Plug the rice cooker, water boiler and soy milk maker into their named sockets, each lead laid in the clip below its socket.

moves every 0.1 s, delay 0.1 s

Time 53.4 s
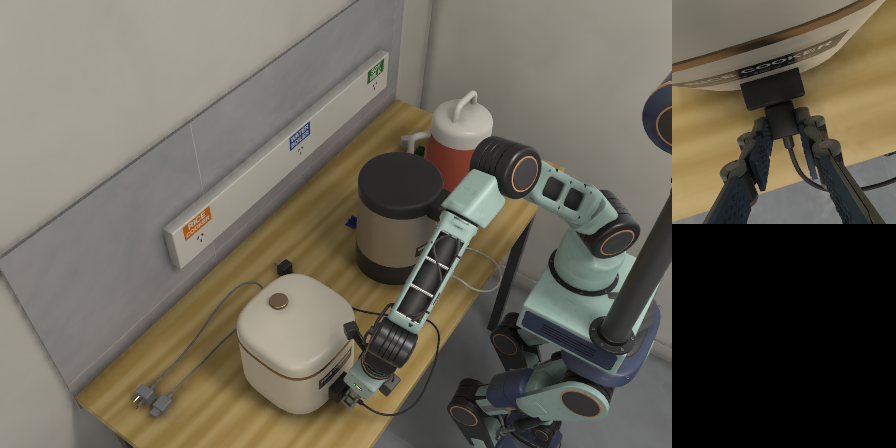C547 R511809416482596519564497577026e570692459

hold
R487501511503501503500
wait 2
R491501508502501503500
R495501505501501502500
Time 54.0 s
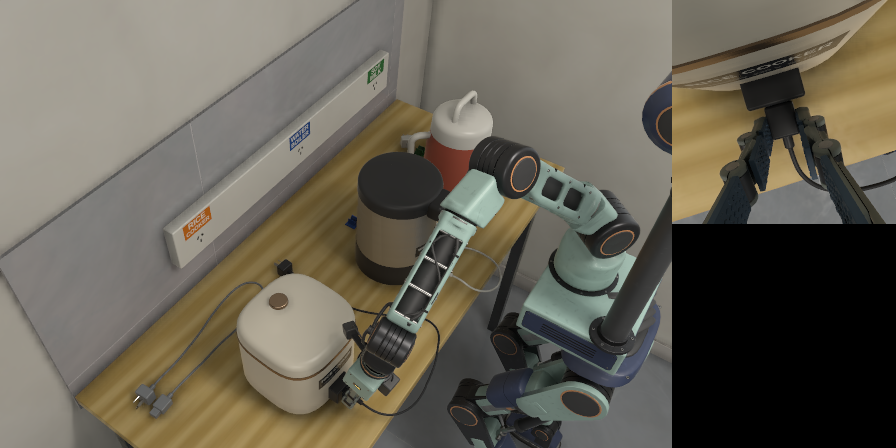C547 R511809416482597519564497577026e570692459

R498500502501500501500
R500500500500500500500
R501500500
hold
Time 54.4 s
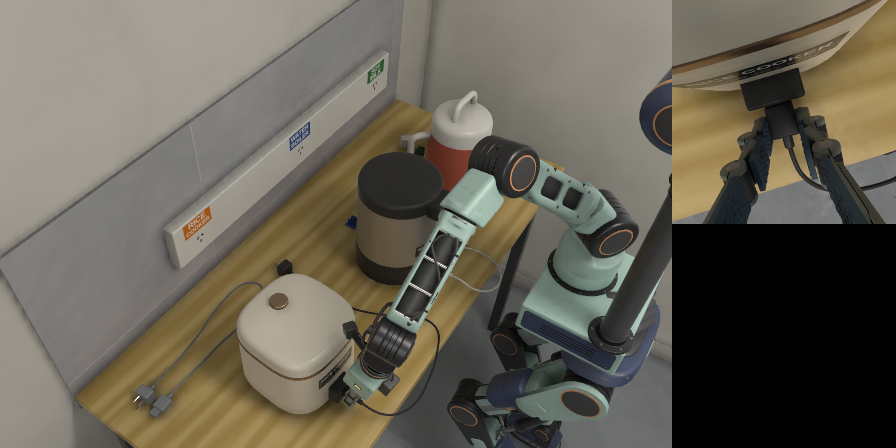C547 R511809416482597518564497577026e570692459

hold
R500500500500500500514
R500500501e497502503
hold
R499498500
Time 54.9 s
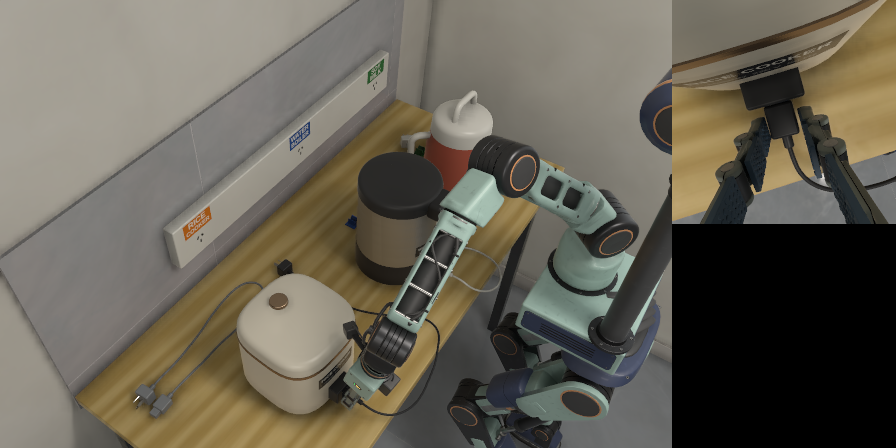C547 R511809416482597518564497577037e570692460

R501489498
R503477498
R505466500500501500500
R506464501
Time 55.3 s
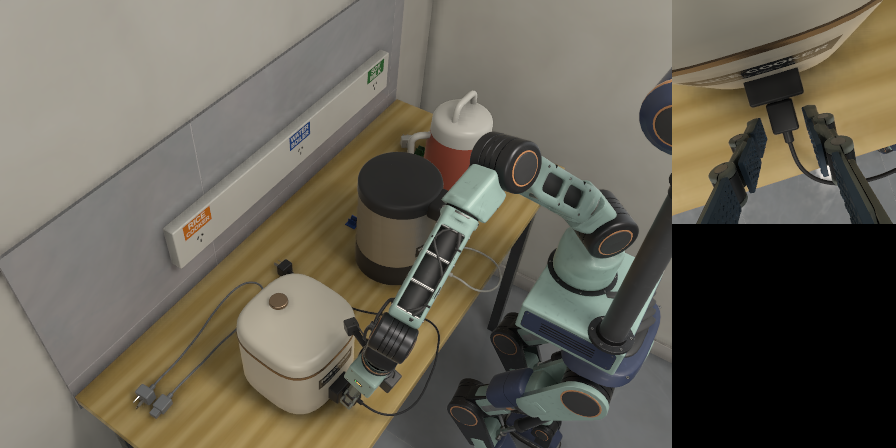C547 R511804416482597518564497577040e572690461

R504476501e503494513
Re490506517
Re484512517
Re484513517
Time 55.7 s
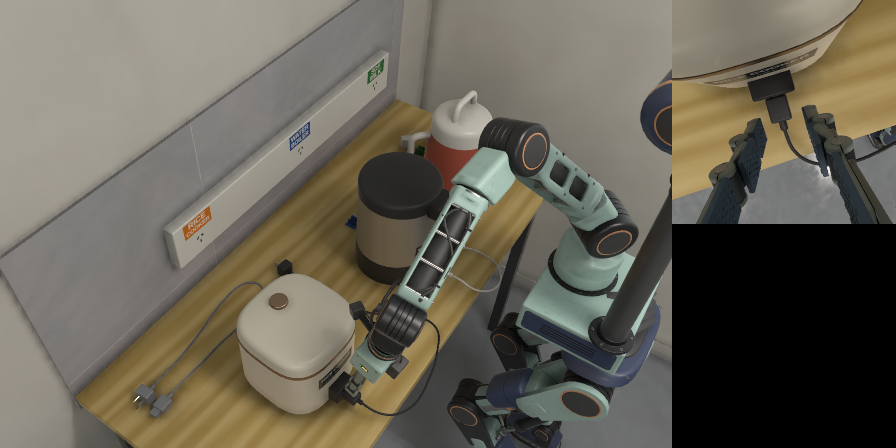C547 R513794416482597518565498576040e574687466

Re484514517
Re484516517
R500501501500500500507e484517517
R505490508500502500500e494505519
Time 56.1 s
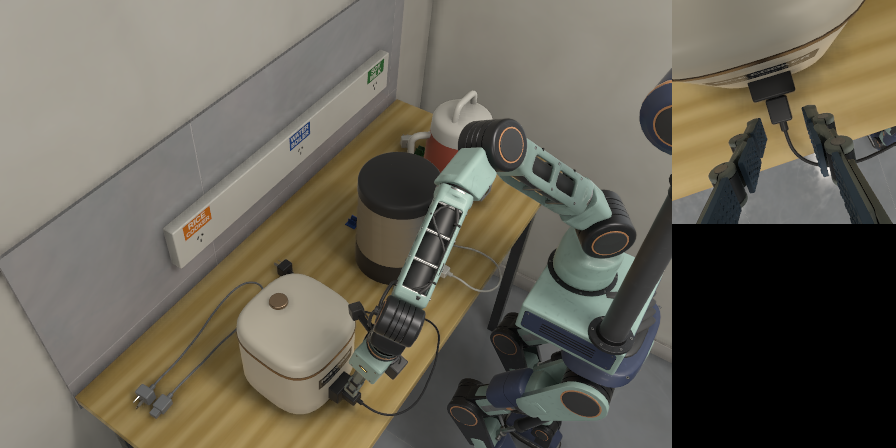C547 R513794416482597518565497576040e567693474

R512474518500504500500e511486521
R519465527500505500500e524473523
R522466534500506500500e530469525
R521467539501506500500e534469525
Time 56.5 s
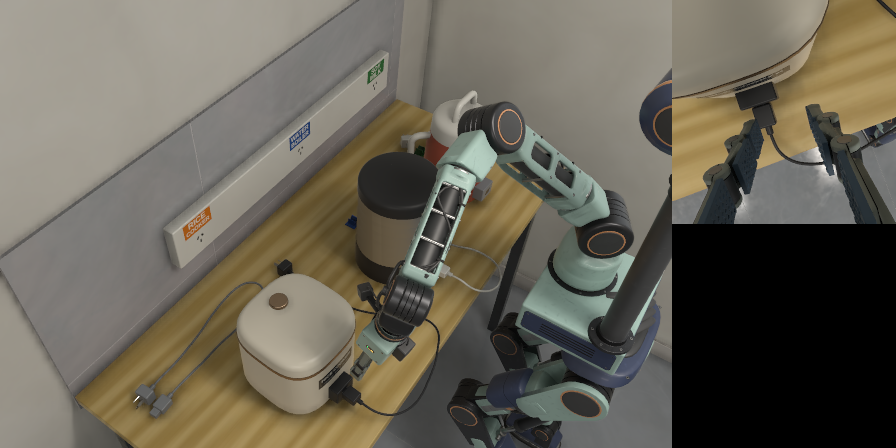C547 R518785423483597519568498573047e570689483

R520468541501507500500e537472523
R518470542501507500500e539475521
R515470543501507499500e540477518
R513471544501507499500e541479515
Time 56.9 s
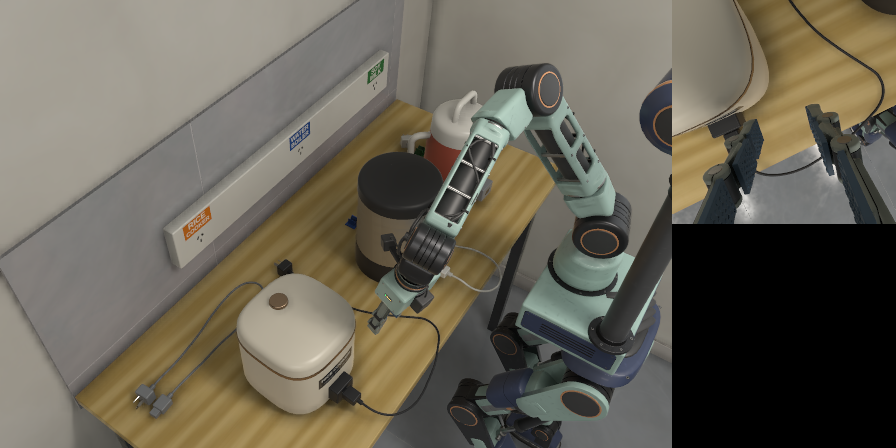C547 R526771441483596521575499566047e587676494

R511473546501507500500e541482511
R510474548501507500500e542484507
R508475548501507500500e540486503
R507477549502507500500e537489500
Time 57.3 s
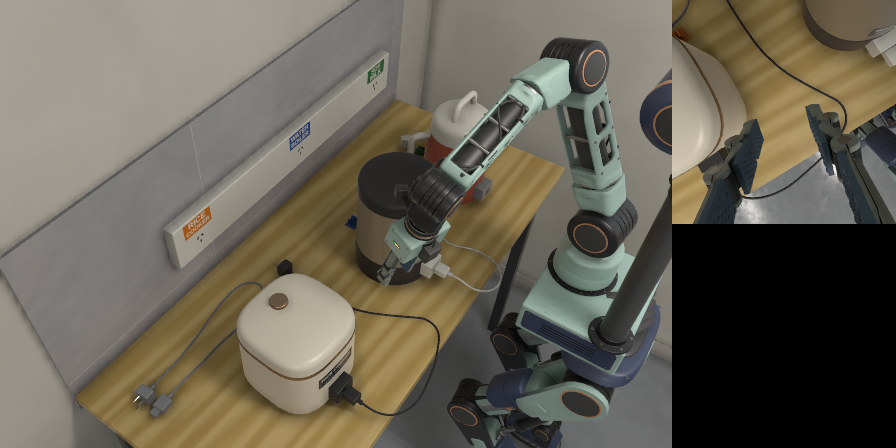C547 R531759460485596523581499558047e606667499

R506480550502507500500e532492499
R506481552502507500500e527495502
R505483553502507500500e521498509
R505486555502507500500
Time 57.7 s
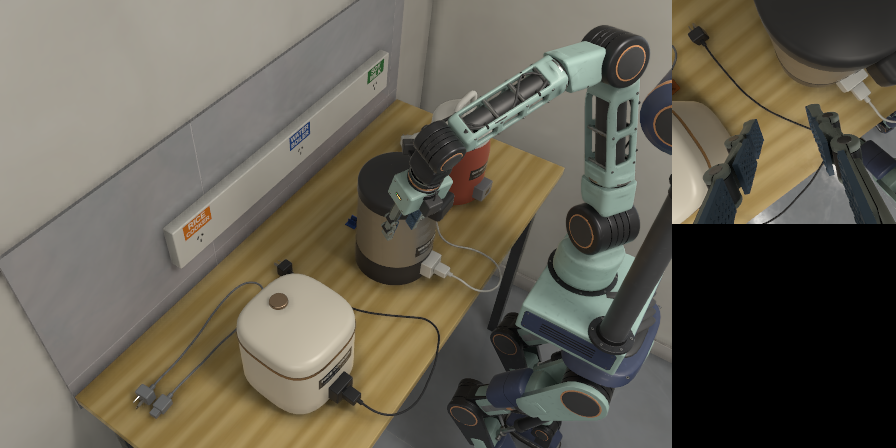C547 R533749482487596526587499550047e620663500

R504489554501507500500
R504491553501507500500
R504493554502507500500
R504497555502507501500e507505516
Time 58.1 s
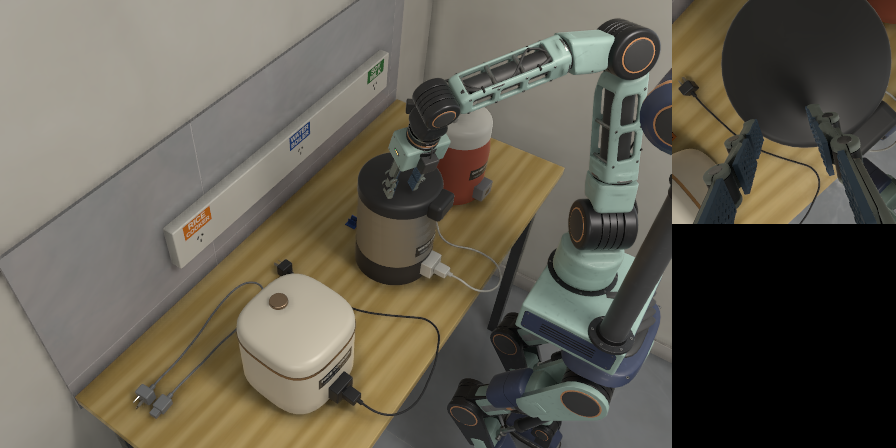C547 R535744505489595528591499541047e627664507

R503500555502507501500e505506517
R503503554501506500500e503505516
R504505554501506500500e502505515
R505509554502506501500e501507516
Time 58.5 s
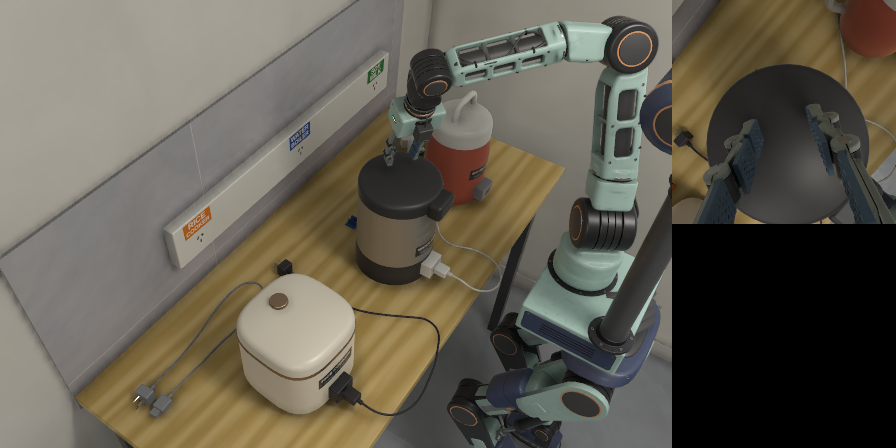C547 R536744529491595530595499531047e629667514

R505512553502506501500e500509518
R504514552502507501500e498510520
R505517552501506500500e497511521
R506520551501506500500e497512522
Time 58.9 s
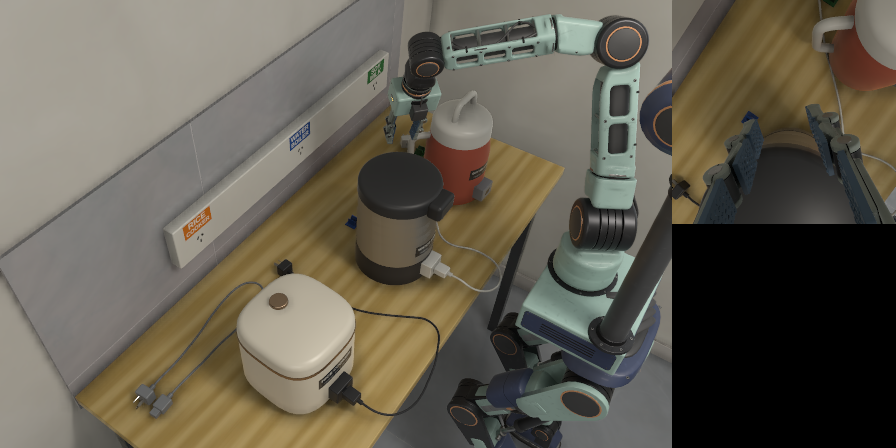C547 R538749552494594533598499522047e629670523

R506522548501506501500e498514523
R506525546501506501500e498515523
R507527546501505501500e497516522
R508530545501505500500e497518522
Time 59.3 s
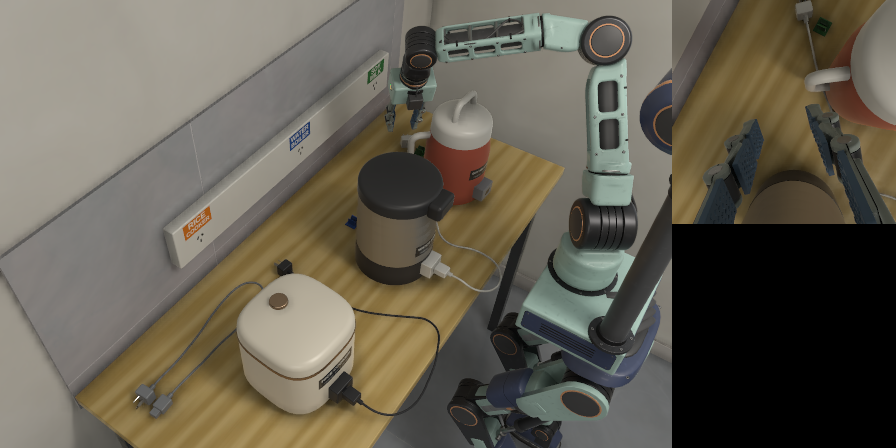C547 R540759574497594533599499513047e628677533

R508530543501505501500e497519522
R508533543501505501500e497521523
R508534542501505501500e496521522
R509535540501505500500e495522521
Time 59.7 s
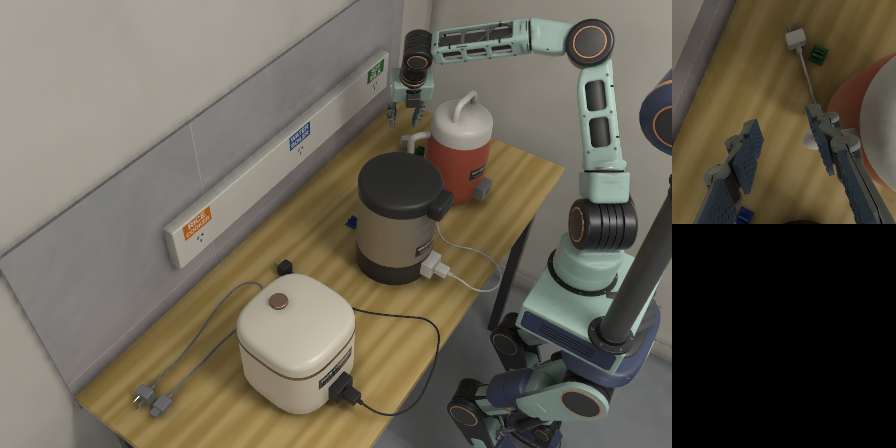C547 R544772593499594534600499505047e626686544

R510537539501505500500e496524521
R510538538501505501500e496526520
R510538537500505501500e496527519
R509536534500505501500e495527518
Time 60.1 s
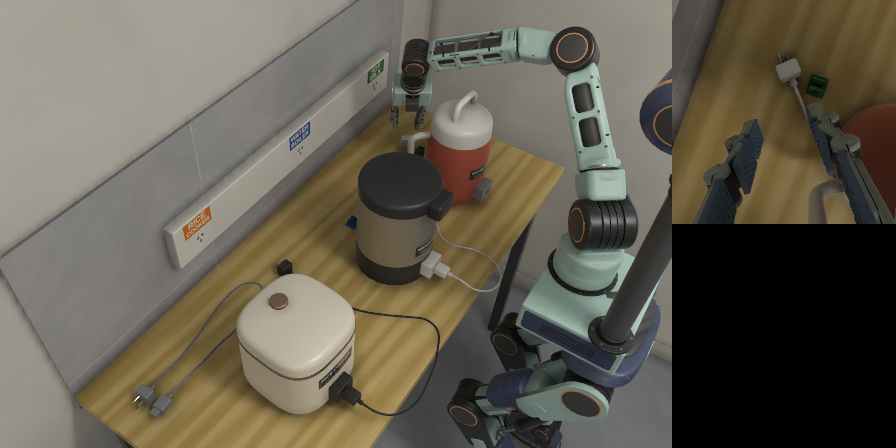C547 R548789611502594534600499497047e624697553

R509535533501504500500e495527516
R507528526501503500500
R504519517501502501500
R502511510501502501500
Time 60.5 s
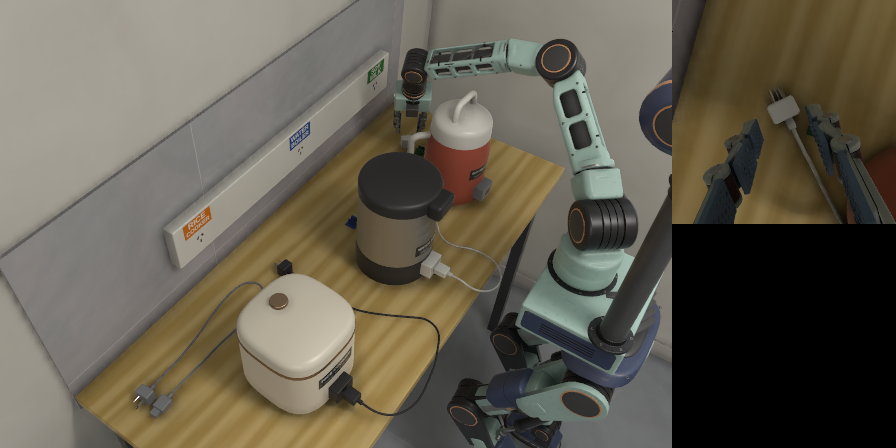C547 R552803624504594534600499491047e622708560

R501504504
R500500501500500500500
hold
hold
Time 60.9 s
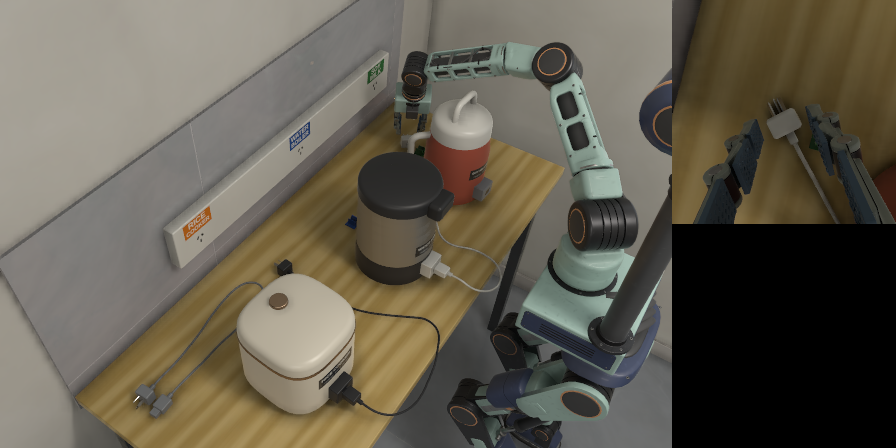C547 R552806627504594534599500490047e621710561

R500501499499498500500
R499502499498495500500
R499504499496494500500
R499505499496493501500
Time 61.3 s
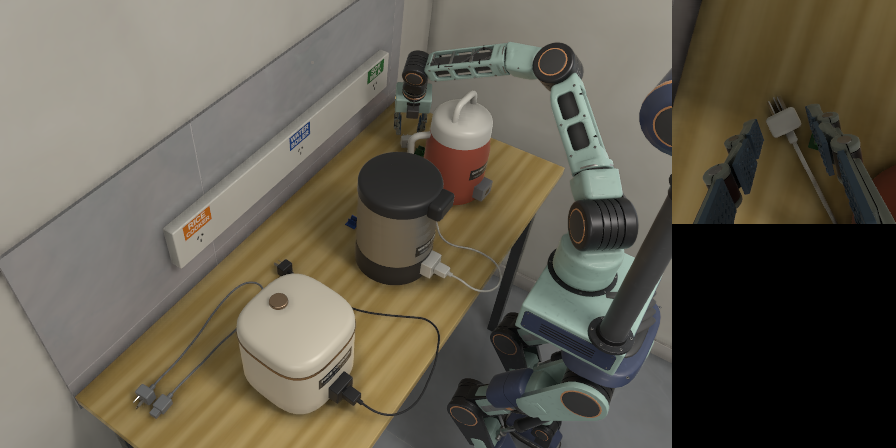C547 R552806627503594533600500493047e622711561

R499505499496492501500
R499504498495492500500
R499506498495492500500
R500508499496493500500
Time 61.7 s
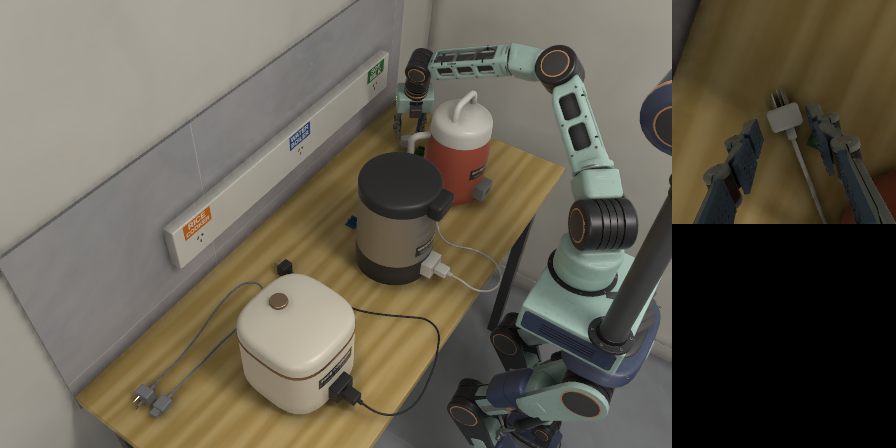C547 R552808626499597526600500504047e624714563

R500510499498496500500
R500514500499498500500
R500515500e501510504
R500514500
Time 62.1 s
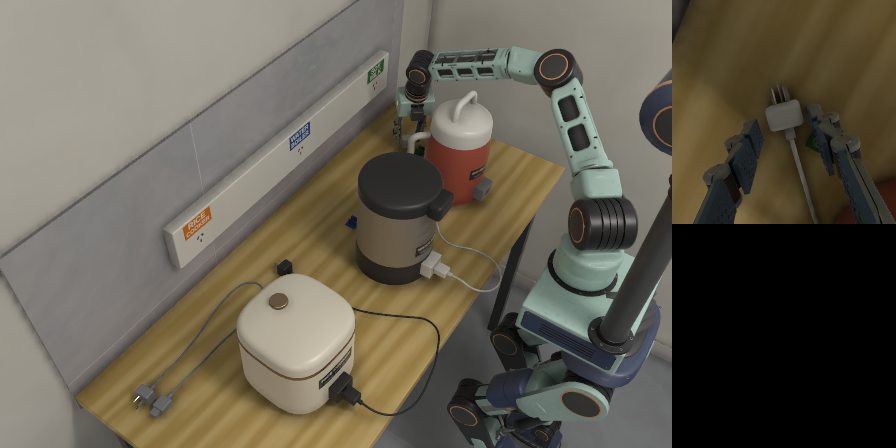C547 R552813626497597522599500512047e624717565

R500510500
hold
hold
R500500500500500500460
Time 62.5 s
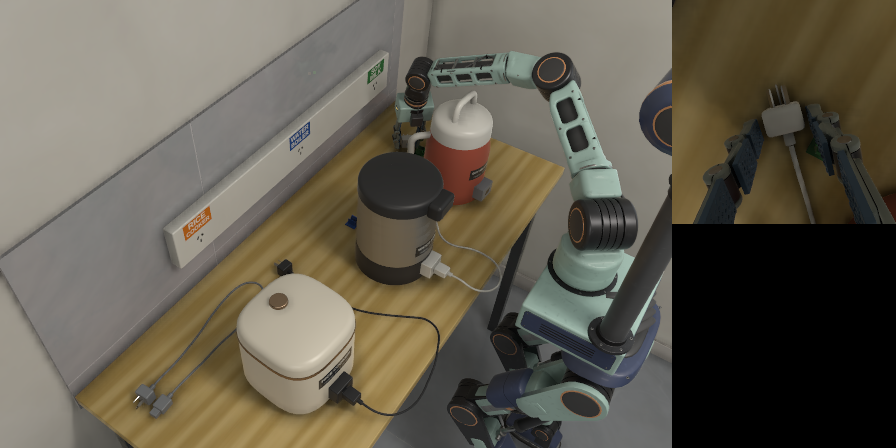C547 R552817626497597522599500512047e624720566

R500500500500500500460
R500500500500500500460
R500500499500500500463
hold
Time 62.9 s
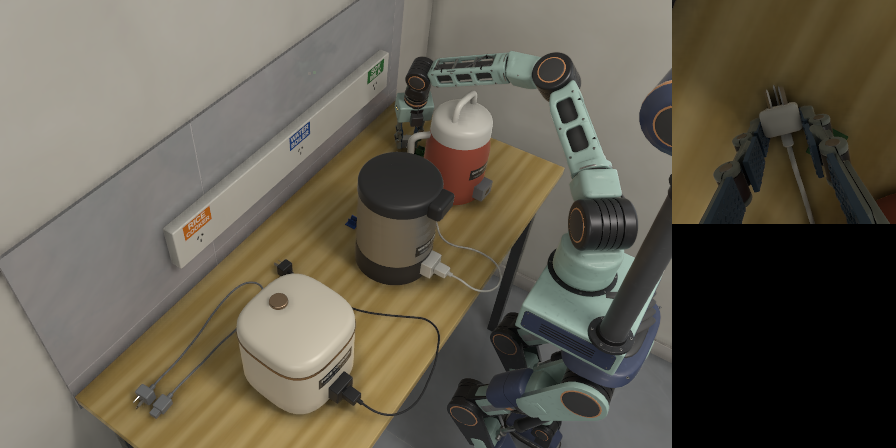C547 R552817626497597522599500512033e624720566

R500500500
R500498501
R500492500
R501485500
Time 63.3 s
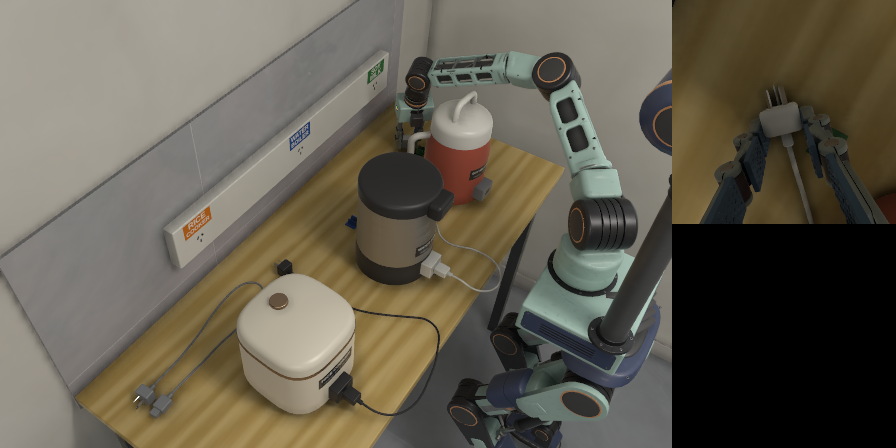C547 R552817626497597522599500512032e624720566

R501479500
R501478500
R501482500
R501487500
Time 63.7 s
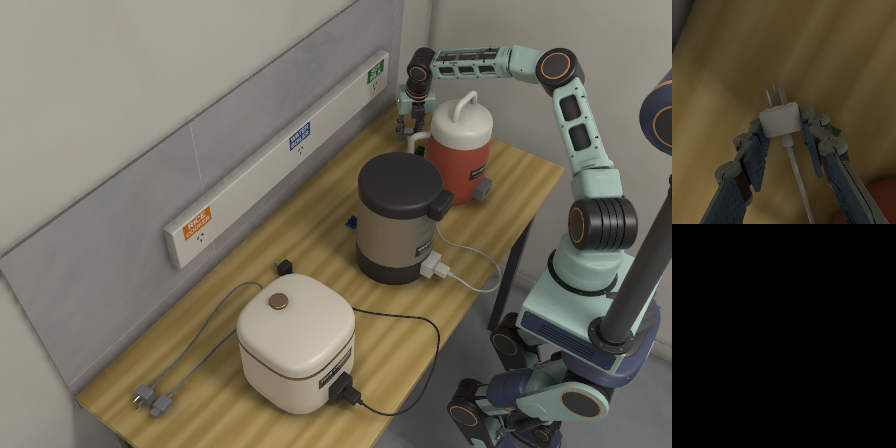C547 R552809626497597522599501512032e625716564

hold
hold
R500500500
hold
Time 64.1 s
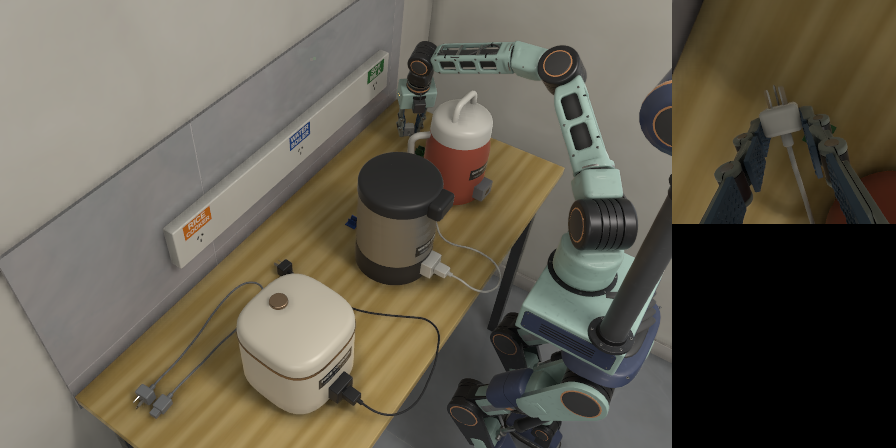C547 R552806626497597522599500512032e625714563

R499498499
R493494493500497500500e500499500
R486489485500494500500e498495498
R478484477500491500500e494490495
R471481471500488500500e491489494
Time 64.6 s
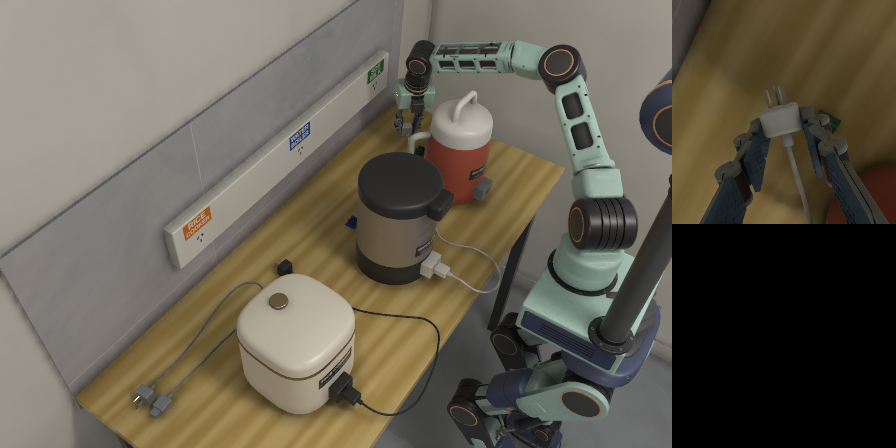C547 R549804623496597522599500516032e625713563

R468481467500487499500e489490493
R468480466499486500500e489490493
R468477466499486500500e488490492
R469477467500487500500e487491492
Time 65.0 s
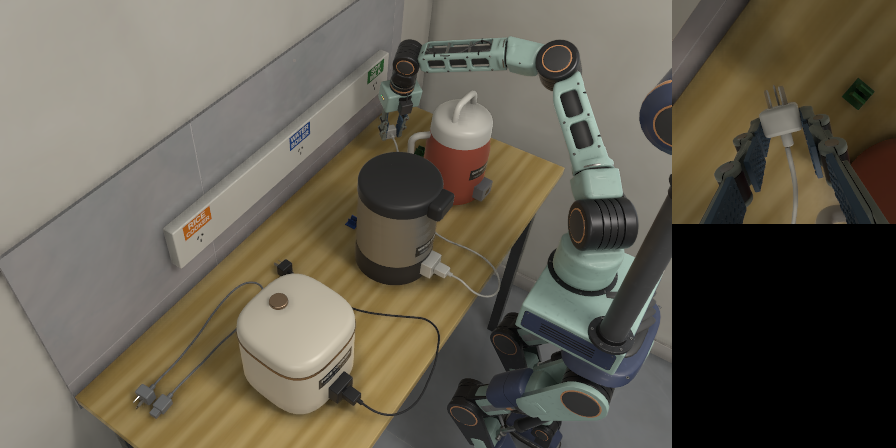C547 R536795609492597521594500535032e621708560

R467482465500487500500e484494493
R466489464499487500500e482497494
R465495464499487500500e480501495
R464498463500486500500e478503495
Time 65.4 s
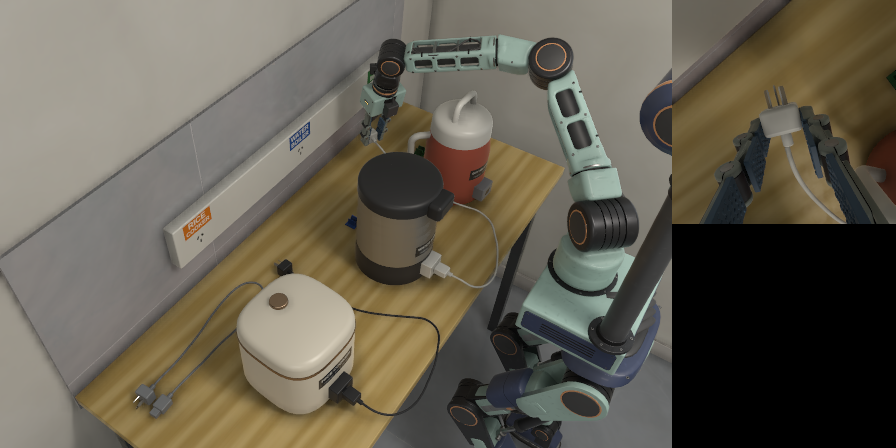C547 R522787594488598519585500553032e614705556

R465497463500486500500e478502493
R465493462500486500500e478502492
R468489465500487501500e479500491
R470488467500488501500e480501491
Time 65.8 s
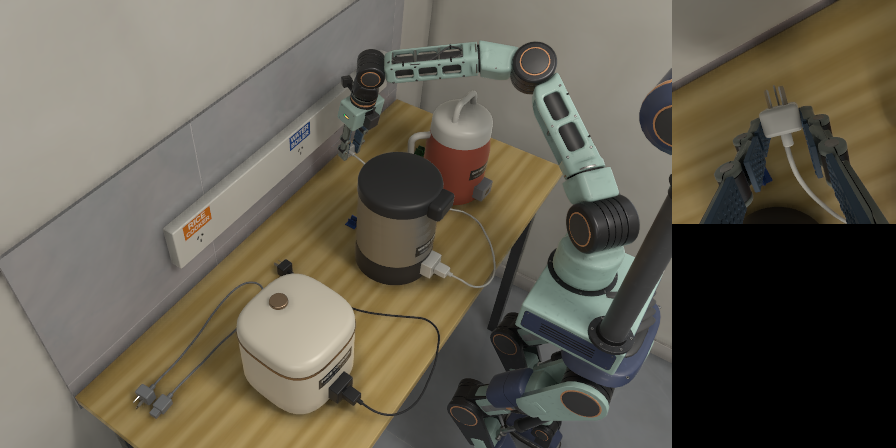C547 R507785577485598516572499569032e604706553

R476490473500490501500
R479494478500492501500
R484496483500494500500
R488498487500495500500
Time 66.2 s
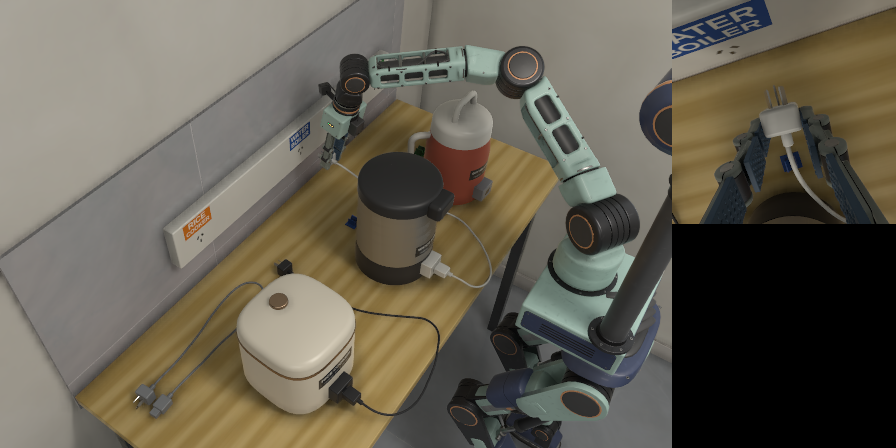C547 R496781565482597514560500580032e596706550

R494499494
hold
R500500500
hold
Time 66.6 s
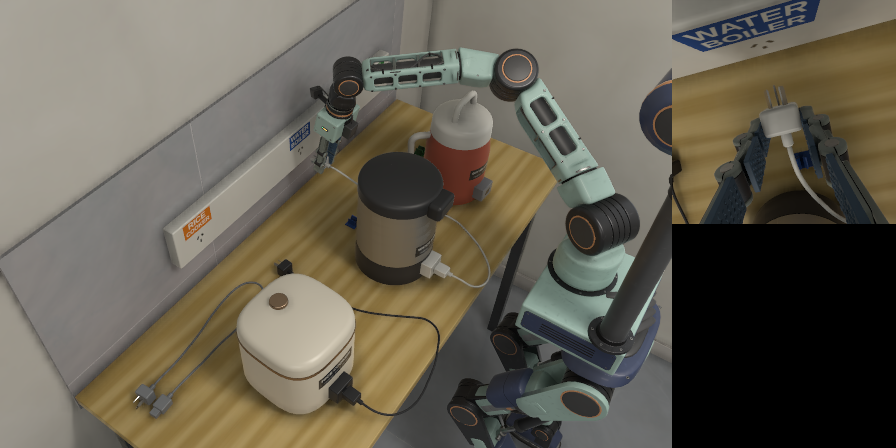C547 R493781562481597513557500582032e594707548

R499499501
R494496505
R489495508
R488495509
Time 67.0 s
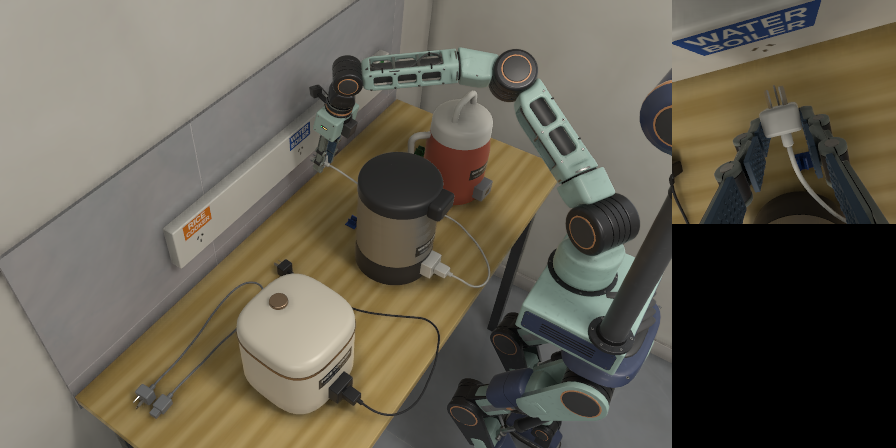C547 R492780562481597513557500582032e593707548

R489497509501500501500
R491499508
R492500506
R493500505e493508500
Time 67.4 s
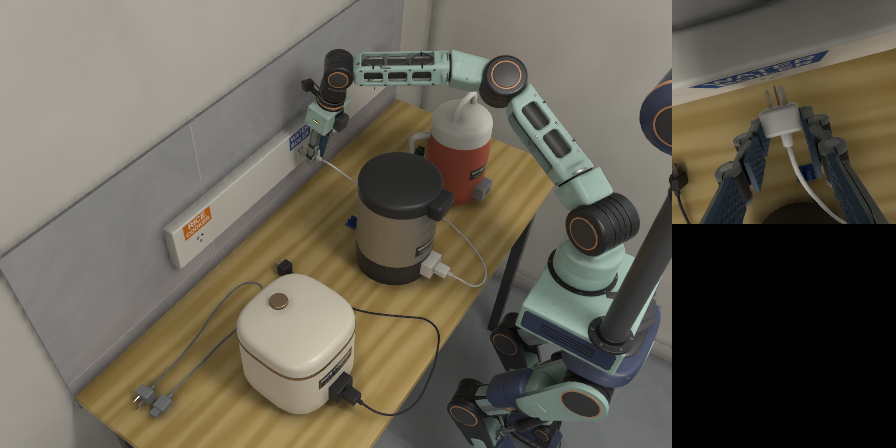C547 R487779566481597513557500582032e588710546

R494500504
hold
hold
R499499501
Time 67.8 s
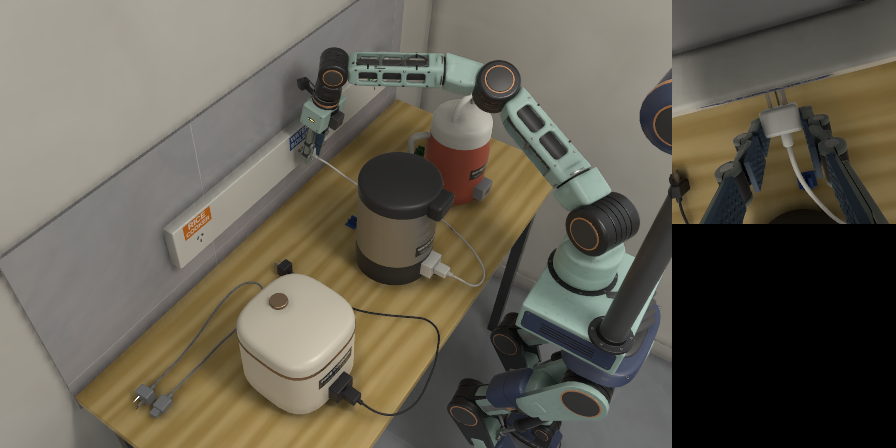C547 R485779568481597513557500582032e585712546

R496499503
R492499506501500501500
R489500508502500502500
R487500509
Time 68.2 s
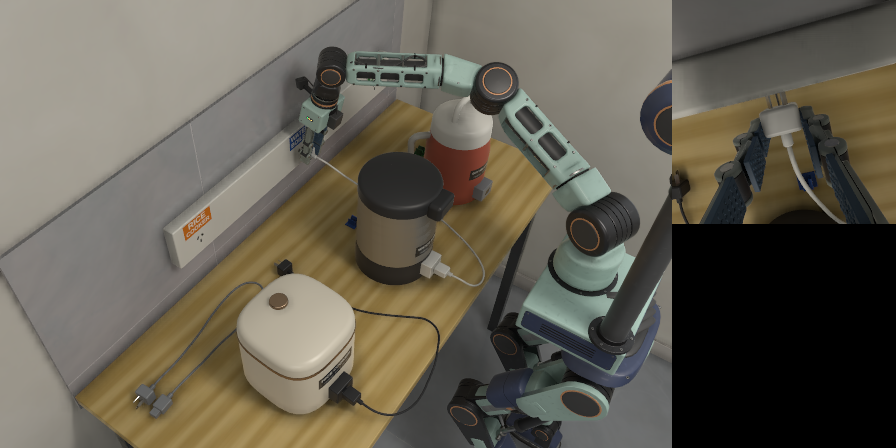C547 R484779568482597513557500582032e583713545

R486500510502500503500
R484500511
R485500511
hold
